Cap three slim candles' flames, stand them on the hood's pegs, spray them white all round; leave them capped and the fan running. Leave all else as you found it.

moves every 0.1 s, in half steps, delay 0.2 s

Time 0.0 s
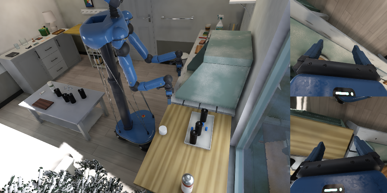C541 R526754521500600500500500600094e452721540 L562754624500600500500500600094e485710641

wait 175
L493498512500500498500
L486496527500500496500
L473494550500500494500
L461492571499500490500
L453490583499500488500
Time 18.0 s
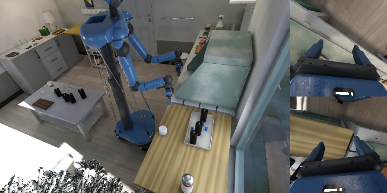C541 R526755521500600500500500600094e452721540 L560754628502600500500500600094e480713644

L452488587499500488500
L452490587499500488500
L452490587499498488500
L451488585501498488500
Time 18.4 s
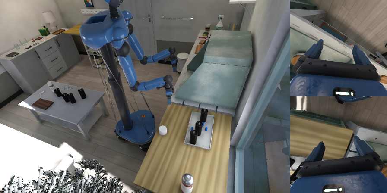C541 R526754521500600500500500600094e452721540 L551752644510599499500501600094e469718649

L449488585501500488500
L447486586501500488500
L447486586501500486500
L449486585501498486500
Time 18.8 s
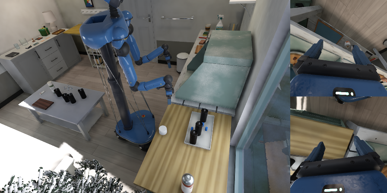C541 R526754521500600500500500600094e452721540 L538749666521598498500502600094e452721653

L447486586501498486500
L447484586501500486500
L447484584503500486500
L447486584503498488500
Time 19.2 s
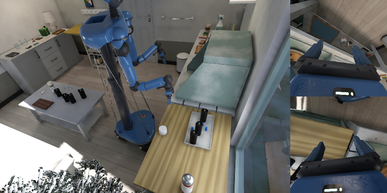C541 R525754521500600500500500600094e452721540 L526746685532595498499502600094e442722651

L447486586501498488500
L445486586501500486500
L445484586501500486500
L445484584501500488500
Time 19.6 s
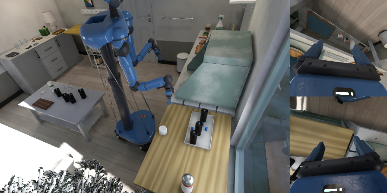C541 R526754521500600500500500600094e452721540 L515742703542591499499501600094e441722650

L447484584501500488500
L449486581501500486500
L453486573501500488500
L465490554501500492500
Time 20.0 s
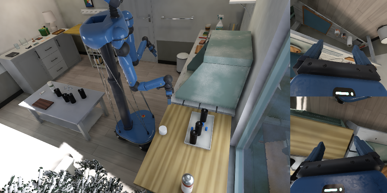C541 R526754521500600500500500600094e452721540 L503739722551586500500501600094e444721656

L478494533
L491496515500500498500
hold
hold
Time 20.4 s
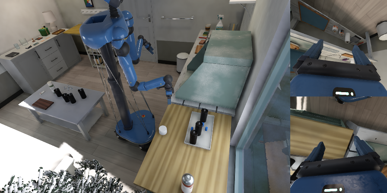C541 R525754521500600500500500600094e452721540 L496737732556583500500500600094e445721662

hold
hold
hold
hold
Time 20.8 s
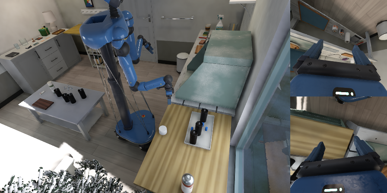C541 R526754521500600500500500600094e452721540 L496737732557582500500500600094e445721662

hold
hold
B504498498
B511495496
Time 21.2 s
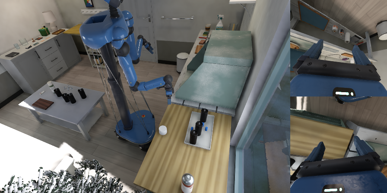C541 R526754521500600500500500600094e452721540 L496737732557582500500500600094e445721662

B519491493
B526488490
B531486488
B534484487
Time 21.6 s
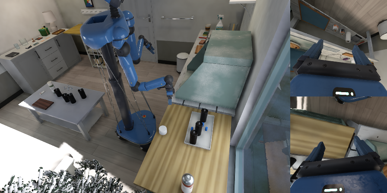C541 R529754517501600500502500600094e458721536 L503737729557582499502500600094e454721658

B535483486
B535484486
B533485487
B529486489
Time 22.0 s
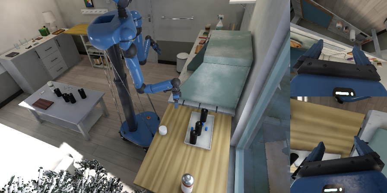C541 R542755505500600500506500600094e471721528 L525737717556583497506500600094e472721649

B524489491
B518492493
B511495495
hold
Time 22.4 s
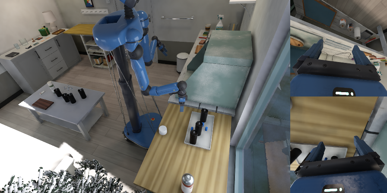C541 R552755495500600500509500600094e480721521 L541737708556583495509500600094e484721642

hold
B500500500
hold
hold
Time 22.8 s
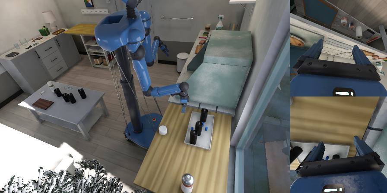C541 R552754494500600500510500600094e481721520 L543737707556583494510500600094e485721642

hold
hold
hold
hold
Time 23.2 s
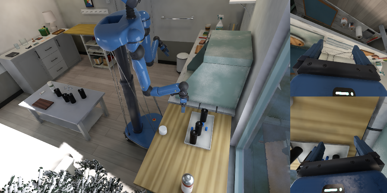C541 R552755494500600500510500600094e481721520 L543737707556583494510500600094e485721641

hold
hold
hold
hold
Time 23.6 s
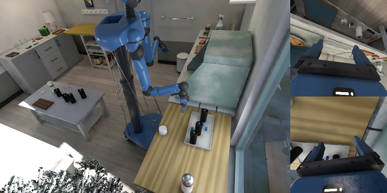C541 R552754494500600500510500600094e481721520 L543737707556582494510500600094e486721641

hold
hold
hold
hold
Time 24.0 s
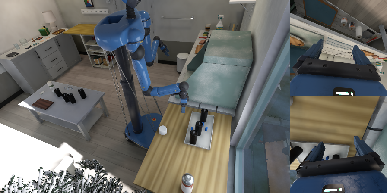C541 R552755494500600500510500600094e481721520 L543737707556583494510500600094e486721641

hold
hold
hold
hold
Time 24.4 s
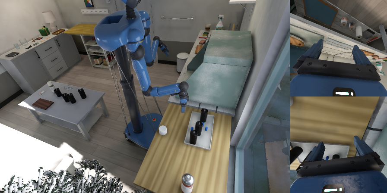C541 R552754494500600500510500600094e481721520 L543737707556582494510500600094e486721641

hold
hold
hold
hold
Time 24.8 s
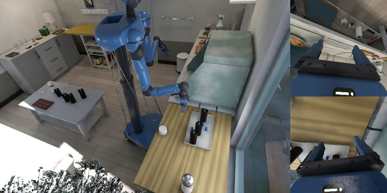C541 R552754494500600500510500600094e481721520 L543737707556582494510500600094e486721641

hold
hold
hold
hold
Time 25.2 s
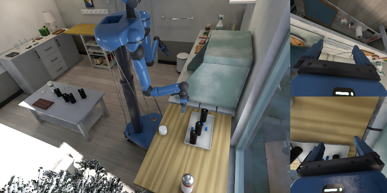C541 R552754494500600500510500600094e481721520 L543737707556582494510500600094e486721641

hold
hold
hold
hold
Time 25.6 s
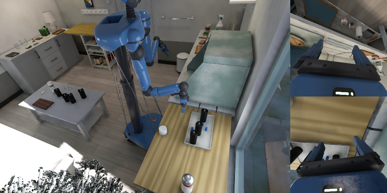C541 R552754494500600500510500600094e481721520 L543737707556582494510500600094e486721641

hold
hold
hold
hold
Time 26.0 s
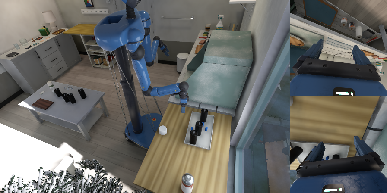C541 R552754494500600500510500600094e481721520 L543737707556582494510500600094e486721641

hold
hold
hold
hold
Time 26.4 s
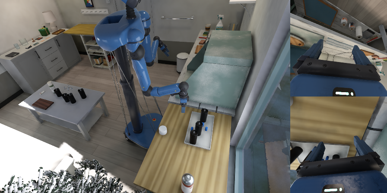C541 R552754494500600500510500600094e481721520 L543737707556582494510500600094e486721641

hold
hold
hold
hold
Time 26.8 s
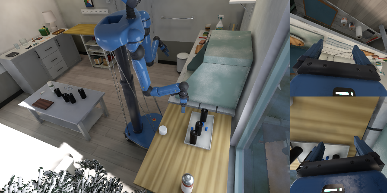C541 R552754494500600500510500600094e481721520 L543737707556582494510500600094e486721641

hold
hold
hold
hold
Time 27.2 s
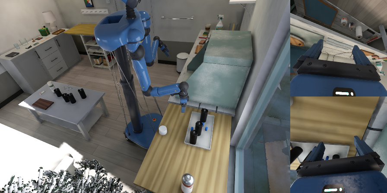C541 R552754494500600500510500600094e481721520 L543737707556582494510500600094e486721641

hold
hold
hold
hold
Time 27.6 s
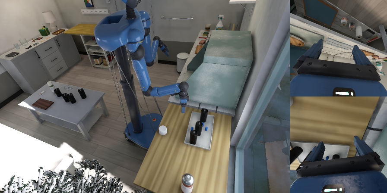C541 R552754494500600500510500600094e481721520 L543737707556582494510500600094e486721641

hold
hold
hold
hold
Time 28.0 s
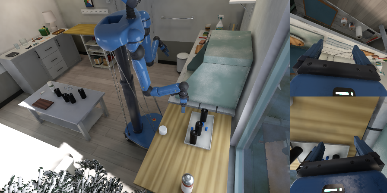C541 R552754494500600500510500600094e481721520 L543737707556582494510500600094e486721641

hold
hold
hold
hold
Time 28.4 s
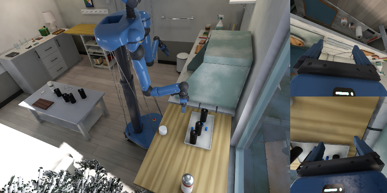C541 R552754494500600500510500600094e481721520 L543737707556582494510500600094e486721641

hold
hold
hold
hold
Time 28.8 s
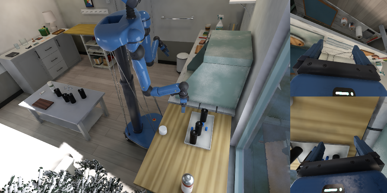C541 R552754494500600500510500600094e481721520 L543737707556582494510500600094e486721641

hold
hold
hold
hold
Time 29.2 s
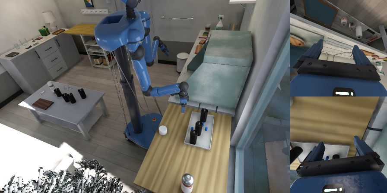C541 R552754494500600500510500600094e481721520 L543737707556582494510500600094e486721641

hold
hold
hold
hold
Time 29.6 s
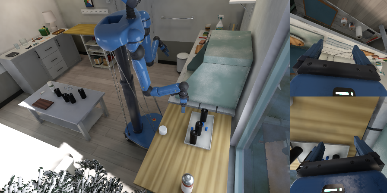C541 R552754494500600500510500600094e481721520 L543737707556582494510500600094e486721641

hold
hold
hold
hold
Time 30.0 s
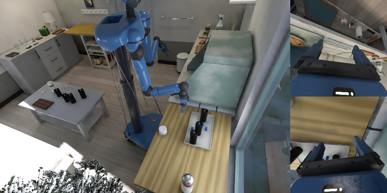C541 R552754494500600500510500600094e481721520 L543737707556582494510500600094e486721641

hold
hold
hold
hold
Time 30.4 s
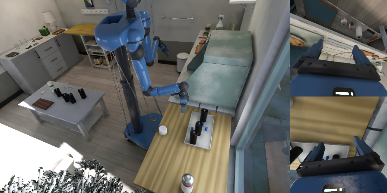C541 R552754494500600500510500600094e481721520 L543737707556582494510500600094e486721641

hold
hold
hold
hold
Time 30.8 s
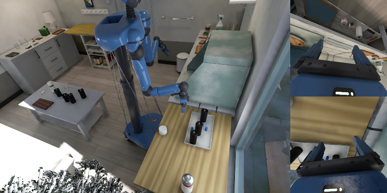C541 R552754494500600500510500600094e481721520 L543737707556582494510500600094e486721641

hold
hold
hold
hold
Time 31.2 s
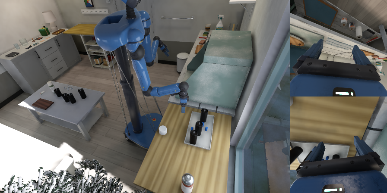C541 R552754494500600500510500600094e481721520 L543737707556582494510500600094e486721641

hold
hold
hold
hold
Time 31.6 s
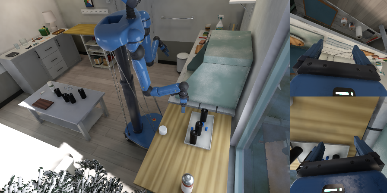C541 R552754494500600500510500600094e481721520 L543737707556582494510500600094e486721641

hold
R507498493499500496496
R516496483498502488483
R530492471496504478500
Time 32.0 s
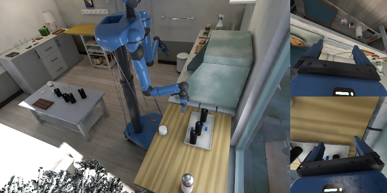C541 R553754494500600500510500600094e481721520 L543737707556582494510500600094e486721641

R542488459496506472475
R547486452495506466500
R551484449494506464486
R549480450492506465500
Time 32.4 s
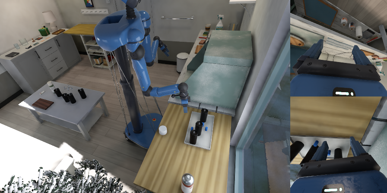C541 R559753488514599498513501599064e481721519 L543737707556582494510500600094e486721641

R548478448492506463487
R548476448492506463500
R548476448492508465496
R551478453492508465500
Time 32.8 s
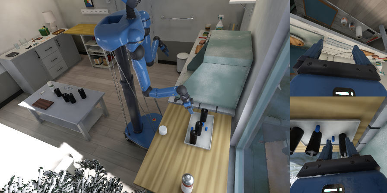C541 R571748475543590491518501598038e480721518 L543737707556582494510500600094e486721641

R554482459492506463500
R558488468494506464500
R557494479495506468500
R547498488494504477500
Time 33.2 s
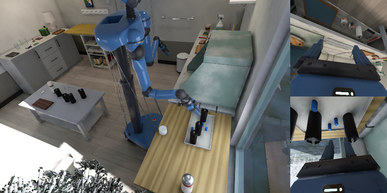C541 R583744465565574484523501597034e481721518 L543737707556582494510500600094e486721641

R530502497495502485500
R514502500
hold
hold
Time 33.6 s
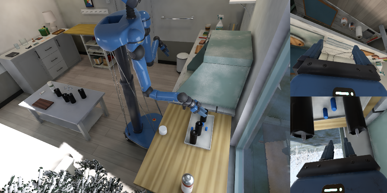C541 R591744463575563479526500597034e481721517 L543737707556582494510500600094e486721641

hold
hold
hold
hold
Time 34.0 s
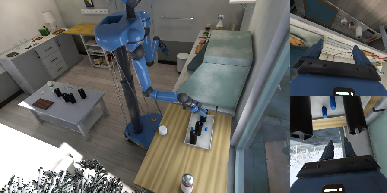C541 R592744462575563480526500597034e481721517 L543737707556582494510500600094e486721641

hold
hold
hold
hold
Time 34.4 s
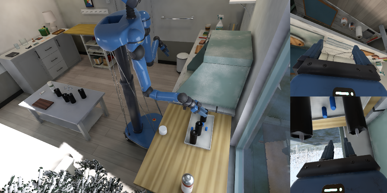C541 R592744463575563480526500597034e481721517 L543737707556582494510500600094e486721641

hold
hold
hold
hold
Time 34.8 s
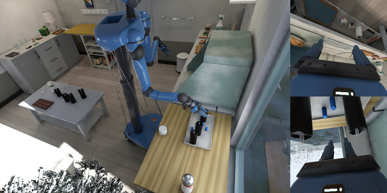C541 R592744463575563480526500597034e481721517 L543737707556582494510500600094e486721641

hold
hold
hold
hold
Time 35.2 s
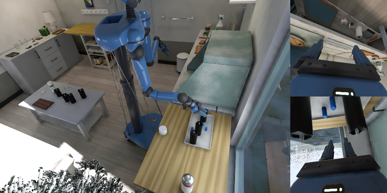C541 R592744463575563480526500597034e481721517 L543737707556582494510500600094e486721641

hold
hold
hold
hold
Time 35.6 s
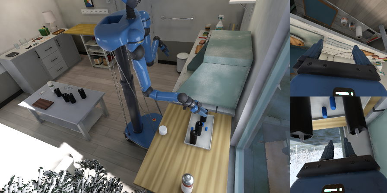C541 R592744463575563480526500597034e481721517 L543737707556582494510500600094e486721641

hold
hold
hold
hold
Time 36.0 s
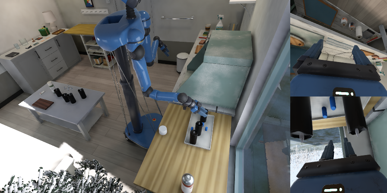C541 R592744463575563480526500597034e481721517 L543737707556582494510500600094e486721641

hold
hold
hold
hold
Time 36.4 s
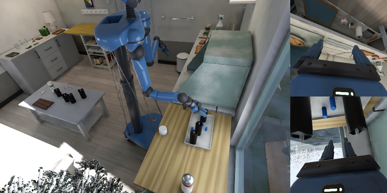C541 R592744463575563480526500597034e481721517 L543737707556582494510500600094e486721641

hold
hold
hold
hold
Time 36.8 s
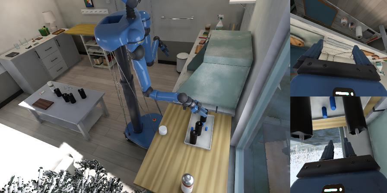C541 R592744463575563480526500597034e481721517 L543737707556582494510500600094e486721641

hold
hold
hold
hold
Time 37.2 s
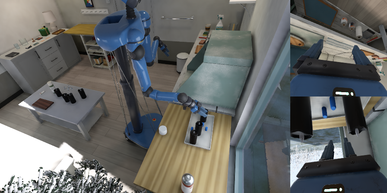C541 R592744463575563480526500597034e481721517 L543737707556582494510500600094e486721641

hold
hold
hold
hold
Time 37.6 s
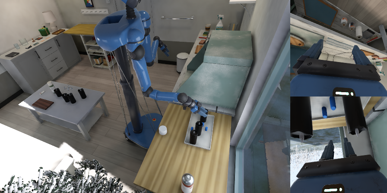C541 R592744463575563480526500597034e481721517 L543737707556582494510500600094e486721641

hold
hold
hold
hold
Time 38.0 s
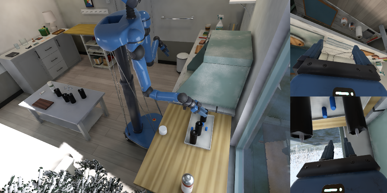C541 R592744463575563480526500597034e481721517 L543737707556582494510500600094e486721641

hold
hold
hold
hold
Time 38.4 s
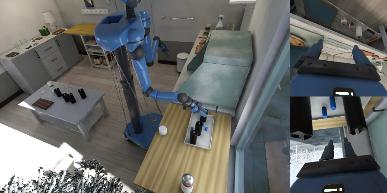C541 R592744463575563480526500597034e481721517 L543737707556582494510500600094e486721641

hold
hold
R500502500500500498496
R498510502
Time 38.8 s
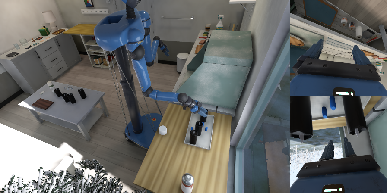C541 R592744463575563480526500597034e481721517 L543737707556582494510500600094e486721641

R496524503
R498546500502500500500
R500564500
R500574500
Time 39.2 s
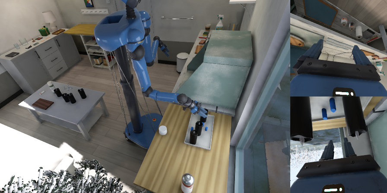C541 R591748463576562480526500597029e480721518 L543737707556582494510500600094e486721641

R500576500
R498570500
R498560500
R498546500
